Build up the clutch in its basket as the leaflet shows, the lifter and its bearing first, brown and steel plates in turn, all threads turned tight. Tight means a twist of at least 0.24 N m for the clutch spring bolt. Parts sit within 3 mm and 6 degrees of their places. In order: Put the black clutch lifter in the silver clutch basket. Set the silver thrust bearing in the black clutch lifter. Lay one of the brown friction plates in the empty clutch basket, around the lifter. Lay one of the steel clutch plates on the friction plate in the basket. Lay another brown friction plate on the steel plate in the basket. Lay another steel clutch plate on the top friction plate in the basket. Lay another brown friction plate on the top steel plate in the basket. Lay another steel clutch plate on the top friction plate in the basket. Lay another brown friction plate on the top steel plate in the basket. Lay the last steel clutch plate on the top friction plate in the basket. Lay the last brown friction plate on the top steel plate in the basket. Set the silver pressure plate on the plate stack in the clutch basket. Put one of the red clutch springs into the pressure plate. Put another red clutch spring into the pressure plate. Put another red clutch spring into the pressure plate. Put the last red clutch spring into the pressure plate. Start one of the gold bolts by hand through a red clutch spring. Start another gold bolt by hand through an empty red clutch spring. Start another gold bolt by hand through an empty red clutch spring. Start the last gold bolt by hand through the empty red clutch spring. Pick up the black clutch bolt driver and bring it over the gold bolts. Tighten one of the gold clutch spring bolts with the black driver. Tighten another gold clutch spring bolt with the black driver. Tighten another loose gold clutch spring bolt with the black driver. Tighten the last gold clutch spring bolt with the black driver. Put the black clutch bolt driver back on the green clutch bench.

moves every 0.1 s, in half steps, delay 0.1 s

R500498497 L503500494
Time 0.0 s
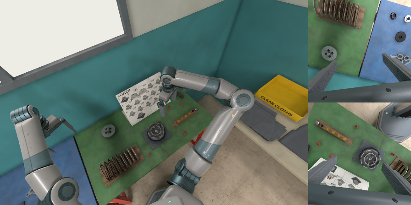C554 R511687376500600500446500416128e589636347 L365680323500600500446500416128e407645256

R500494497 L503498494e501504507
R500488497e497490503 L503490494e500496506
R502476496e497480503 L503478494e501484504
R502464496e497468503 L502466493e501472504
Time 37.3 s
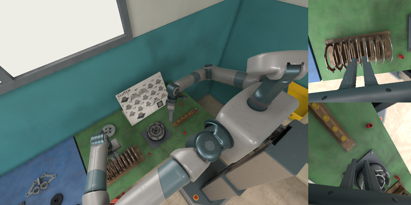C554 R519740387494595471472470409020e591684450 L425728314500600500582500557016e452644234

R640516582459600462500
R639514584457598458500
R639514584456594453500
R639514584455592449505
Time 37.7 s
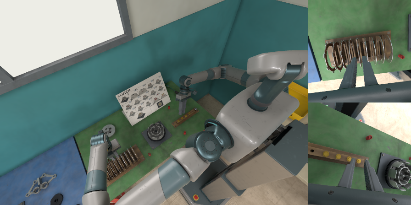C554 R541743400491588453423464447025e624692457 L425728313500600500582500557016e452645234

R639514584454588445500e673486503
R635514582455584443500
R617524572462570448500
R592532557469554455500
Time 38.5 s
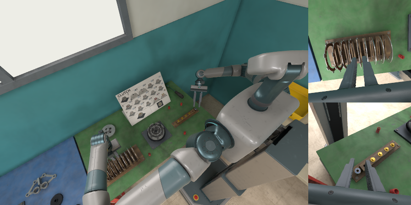C554 R572750419487570430402500518030e665690455 L425728313500600500582500557016e452645234

hold
R501518499
R501538499
R503550497
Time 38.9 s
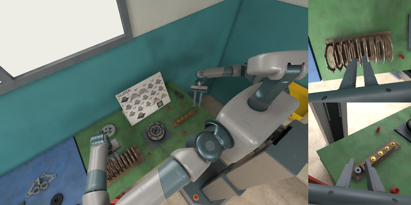C554 R572751419487570430402500518030e665690455 L425728313500600500582500557016e452645234

R503550500
R503534500
hold
hold
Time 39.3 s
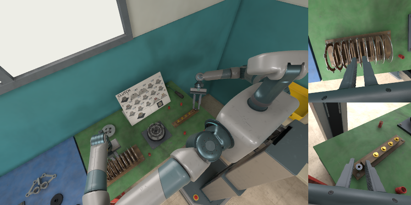C554 R573758419487570430402500518030e664693454 L425728313500600500582500557016e452645234

R503500497500500500470
hold
hold
hold
hold
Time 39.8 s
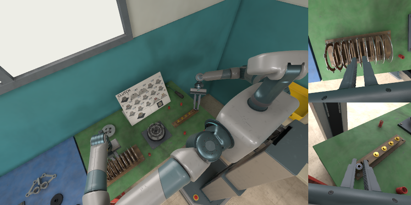C554 R573759419487570430402500518018e664694454 L425728313500600500582500557016e452645234

hold
R496470496
R485444490
R450438467
R413450442
R382466421500500500500
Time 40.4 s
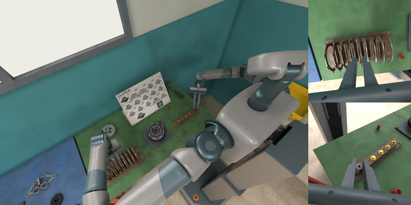C554 R570753417487571430402500518018e662692455 L425728313500600500582500557016e452645234

R367474414
R361476411e360524494
R363476409e357520488
R363476409e355514483
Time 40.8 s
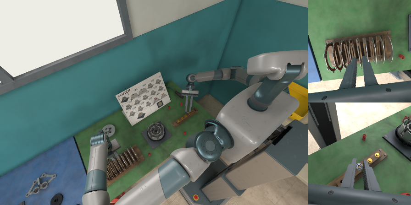C554 R550748405488570430402501518018e643696455 L425728313500600500582500557016e452645234

R364478408
R363478409
R363478409
R363476409
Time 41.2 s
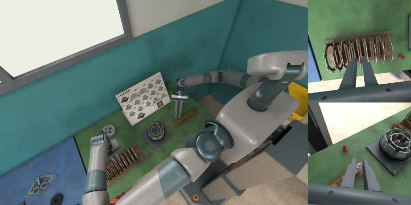C554 R528745391488570430402501518018e620699452 L425728313500600500582500557016e452645234

R363476409
R364476408
R368478412
R386490426
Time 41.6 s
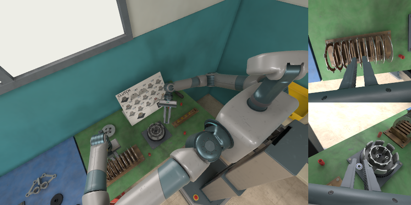C554 R505741377488570430402501518018e596698444 L425728313500600500582500557016e452645234

R411504441
R445522461
R471532481e470504471
R490528493
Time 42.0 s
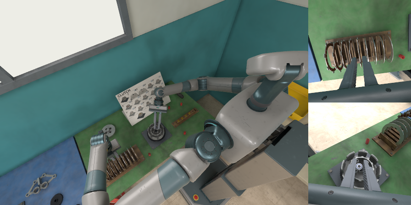C554 R488741367488570430402501518018e580697434 L425728313500600500582500557016e452645234

hold
R501506499
hold
hold
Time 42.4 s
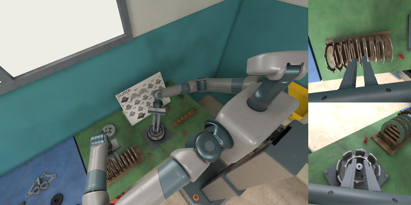C554 R487745366487570430402500518018e579698433 L425728314500600500582500557016e452645234

hold
hold
R504502502
R504504502
R504506502
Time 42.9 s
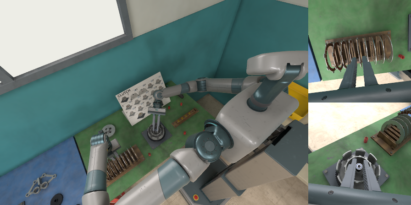C554 R487745366487571430402500518018e579698432 L425728313500600500582500557016e452645234

R504504502
R503504500
R503502500
hold
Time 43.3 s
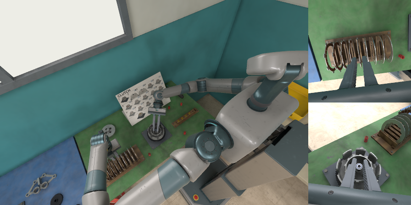C554 R487747366487571430402500518018e579698432 L425728313500600500582500557016e452645234

hold
R503498500500500500510
R503498500500500500506
hold
hold
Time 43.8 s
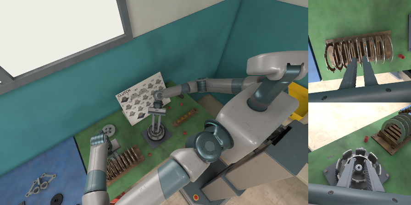C554 R487746366487570430402500518025e579699432 L425728313500600500582500557016e452645234

hold
hold
R503470500 L504516499
R503440500503496503507 L503534497
R503416500511484514500 L504550496
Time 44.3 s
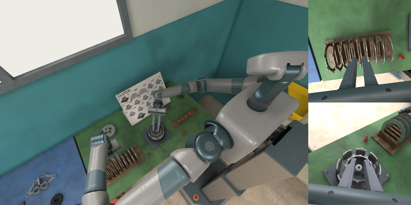C554 R487745366487570430402500518024e579698432 L425729313500600500582500557016e452645234

R504414499520468528515 L503552494
R503422500531446542500 L504542496
R503432500539426554515 L503528497
R503438500548408560500
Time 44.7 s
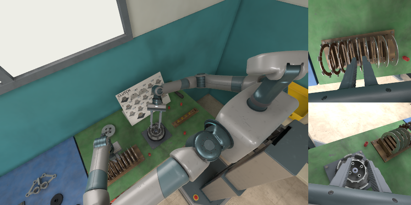C554 R487732366488576437401484499059e576691436 L425737313500600500582500557016e451644235

R504440502552396561515e443406501 L501504499500500500484
R504440502553388557500e437396494
R504440504551384551516
R504440504551380543500
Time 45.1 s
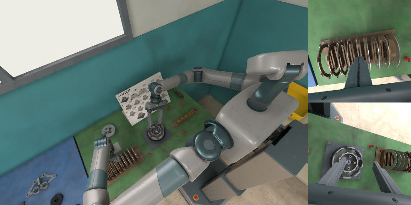C554 R487723367492589455428464441089e568677437 L425739313500600500582500557002e451644236

R504440504548378537515
R504438504549374528500
R504438504547372521515
R504436504546370514500
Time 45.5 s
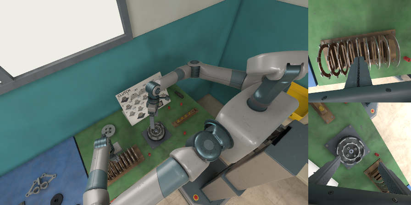C554 R487714367496597477489477403120e559661434 L425739313500600500582500557002e451644236

R504440504542376507500e449398449
R504456504532410502500e463428458
R504474502518448499500e478456474 Le496498504
hold
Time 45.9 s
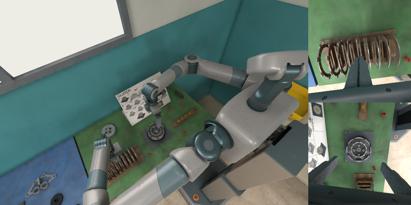C554 R487705368500600499549499413122e551646427 L425739313500600500582500557002e451644236

R504496502
hold
hold
L503446500
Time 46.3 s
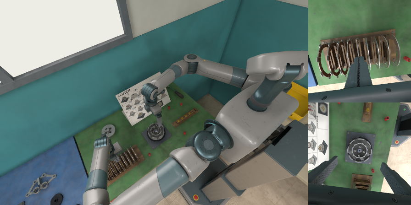C554 R487705368500600500554500416122e550643426 L425739313500600500582500557002e450644236

R501498499 L503394500
L504348502
L508336500
L517352509504500493500
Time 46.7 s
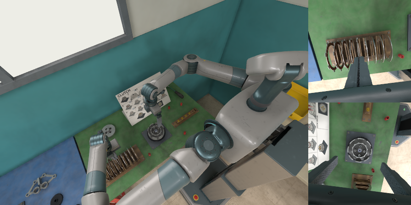C554 R487705368501600500554500416122e550643425 L425723313500600501582500557002e452644233

L528378521509500483500
L547420541518500469500
L566454559528502457500
L581486575536502447500
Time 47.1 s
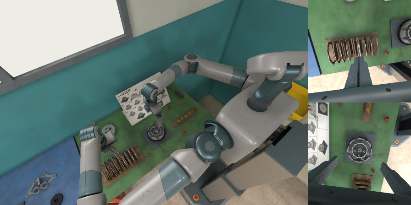C554 R487705368500600500554500416122e550643425 L429705317509599506582489556002e453643233

L592506584542502439500
L596514588544500436500
L598518589546500435500
L596516591546500435500
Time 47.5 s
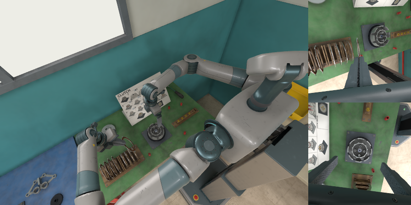C554 R487705368500600500554500416122e550643425 L443706329541587526573452549002e452643234

L595514589546500435500
L593512588546500435500
L592512586546500435500e454498574
L588510585546500435500e446504595
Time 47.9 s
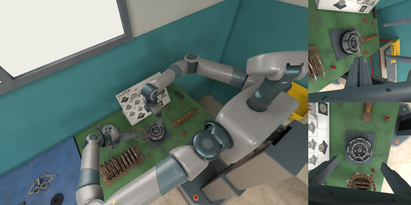C554 R487705368500600500554500416122e550643425 L459708343569559543549419532002e448642240

L585510585546500435500e443512617
L584512583544498436500e445532628
L577510579542498439500e452552633
L556508557530496456500e467550605
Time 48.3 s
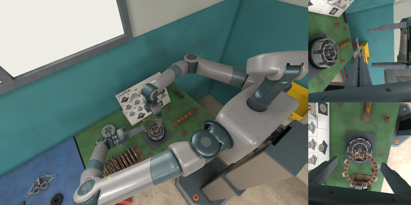C554 R487705368500600500554500416122e550643425 L472710356584519552516402510002e440643256

L533502532518498475500e482532563
L514498512507498490500e495518524
Le498510510
hold
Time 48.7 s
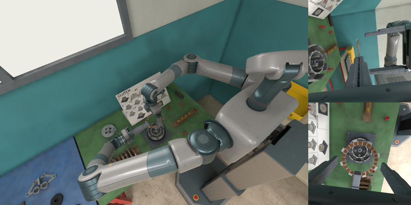C554 R487705368500600500554500416122e549643425 L477711362584500554500400500002e436649268

hold
hold
hold
hold
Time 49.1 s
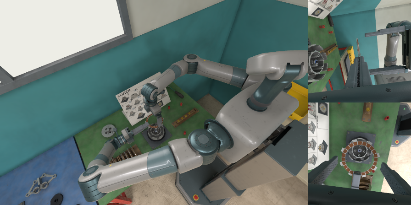C554 R487705368500600500554500416122e549643425 L477711362584500554500400500002e436650268

R504496499
hold
hold
R506498500
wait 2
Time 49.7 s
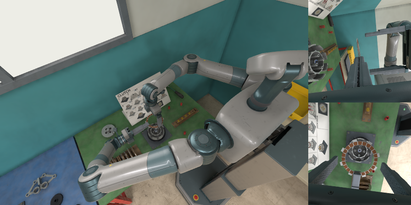C554 R487704368500600500554500416122e550643425 L477711362584500554500400500002e436650268

hold
R504518502500500503500
R506536503498502504500
R506544503
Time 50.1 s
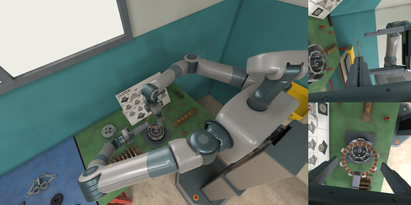C554 R487706368500600500554500416122e550643426 L477711362584500554500400500002e436650268

R506536503
R503522500
hold
hold
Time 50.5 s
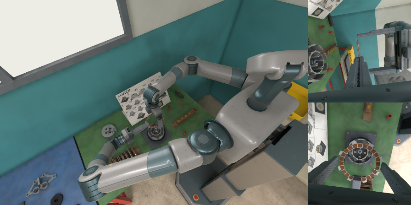C554 R488711369499600500553500415122e551648427 L477711362584500554500400500002e436650268

hold
hold
R504498502500500500460
R504498502500500500460
R503498500500500500460
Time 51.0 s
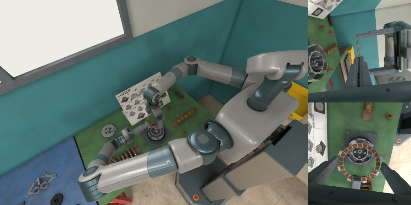C554 R488712368499600500553500415114e551648427 L477711362584500554500400500002e436650268

R503498500500500500490
R503498500500500500490
R503498500500500500490
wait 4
L504498499501500501514
hold
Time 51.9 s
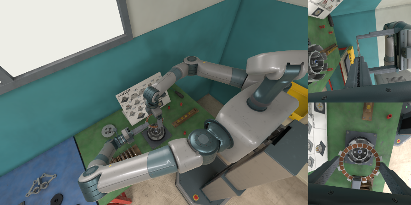C554 R488712369499600499553500415114e551648427 L477711362584500554500400500002e436650268

hold
L503496500500500500500
L488496490
L463496472e505512487
L442498456497500506500e509512472
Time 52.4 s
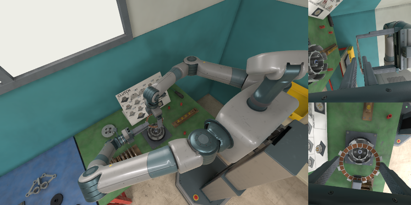C554 R488712369499600499553500415114e551648427 L477711362584500554500400500016e436650268

L435502448491500514500e514502457
R503514497 L444504449482500525500e514480451
R504544499500498500500 L456508453475500537500e519466441
R504574499 L467510457467500547500e526462429
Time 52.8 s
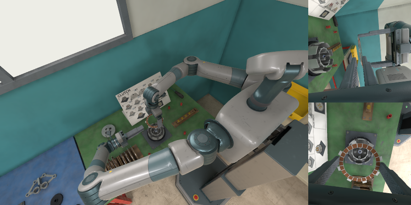C554 R487712369499600499553500415114e551648427 L467712355584507554506400504016e438650261

R504592499500496500500 L473512460461500555500
R504598499 L474514458458498561500
R503600497503496500500 L474512458457498565500
R503596497 L473512457457498565500
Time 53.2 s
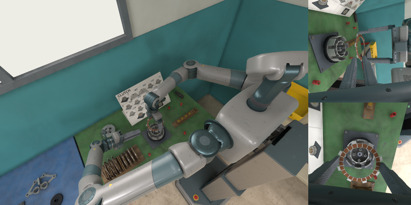C554 R488725369500600499554500416114e551656426 L462714348578539549533408522016e443644249

R501590499500496500500 L472510455455498567500
R503578500500498500500 L469510455455498567500
R503564500 L468508454455498567500
R503546500 L468508454455498567500
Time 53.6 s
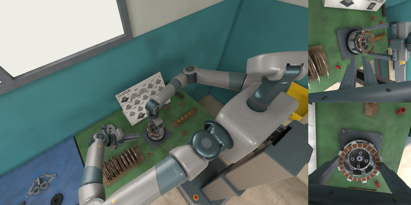C554 R488740368500600500556500417114e552665424 L458716341557574536562433541016e448642240

R503530500 L468508454457496565500
R503516500 L466512455460496562500
L469518458461498558500
L474540464467498550500
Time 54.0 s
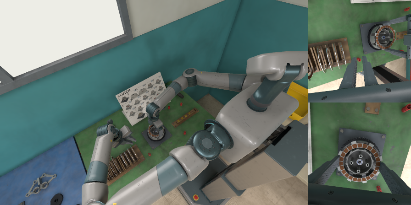C554 R488747368500600500556500417114e552669423 L452718334525595517579470554016e448641240

L481570474475500537500
L489578483484500524500
L496558490
hold
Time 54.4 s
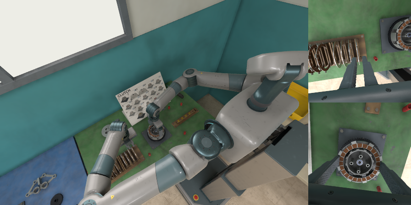C554 R488747368500600500556500417114e553669423 L448727329502600501582497557016e445641245

hold
L504500499
hold
hold
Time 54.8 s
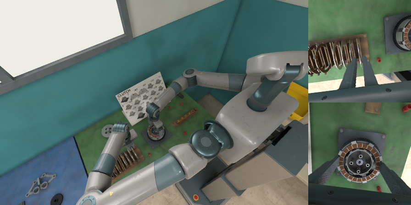C554 R488747368500600500556500417114e553669423 L448730329500600500582500557016e444642246

R501498499
hold
hold
R503498497
hold
